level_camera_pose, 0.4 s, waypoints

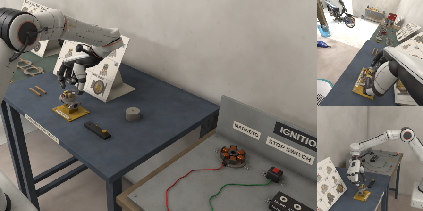R -343 620 1141, -27 92 -28, -73 -1 69, 29, tips 23 32 154, 23 101 157, 9 62 106, -14 57 94, -30 55 84. Camera 717, 2 51 86, 100 -4 0
R414655535473592472427499569029t500500500i500500500m500500500r500500500l500500500

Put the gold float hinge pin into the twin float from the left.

R418649535468594488444492583005t501515500i502485500
